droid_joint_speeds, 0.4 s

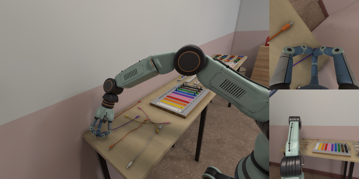R joints -24 37 69 30 51 -18, 566 374 28, 5 53 -85, 90 34 26, 3, tips 0 -11 133, 5 3 130, -10 7 133. Torso joints 87. Base. Camera 53 584 495, 66 -62 -42, -72 -69 -9

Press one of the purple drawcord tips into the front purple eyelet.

[0.05, -0.22, 0.13, -0.09, 0.06, 0.38, 1.00, 0.000, 0.000, 0.000, 0.000, 0.000, 0.000, 0.000, 0.000, 0.000, 0.000, 0.000, 0.000, 0.000]
